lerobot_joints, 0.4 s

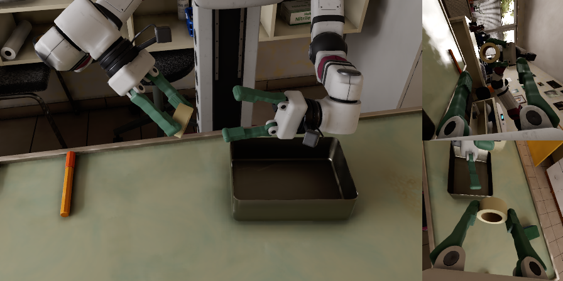R joints 46 45 73 -101 93 -55, 551 -226 231, 36 61 -71, 91 -41 11, 51. L joints 49 -3 64 96 -71 25, 547 -120 214, 1 -99 15, 10 15 98, 88. Torso joints 621. Camera 1105 -262 672, -73 13 -67, 18 98 -1
{"right_j1.pos": 45.5, "right_j2.pos": 45.1, "right_j3.pos": 73.5, "right_j4.pos": -100.6, "right_j5.pos": 93.1, "right_j6.pos": -55.1, "right_grip.pos": 51, "left_j1.pos": 49.3, "left_j2.pos": -3.5, "left_j3.pos": 64.1, "left_j4.pos": 95.9, "left_j5.pos": -71.0, "left_j6.pos": 24.7, "left_grip.pos": 88, "t1.pos": 620.9}

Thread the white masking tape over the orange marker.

{"right_j1.pos": 41.6, "right_j2.pos": 45.2, "right_j3.pos": 80.4, "right_j4.pos": -97.6, "right_j5.pos": 87.8, "right_j6.pos": -43.4, "right_grip.pos": 41, "left_j1.pos": 50.0, "left_j2.pos": -4.8, "left_j3.pos": 60.8, "left_j4.pos": 99.0, "left_j5.pos": -69.3, "left_j6.pos": 21.0, "left_grip.pos": 88, "t1.pos": 620.9}
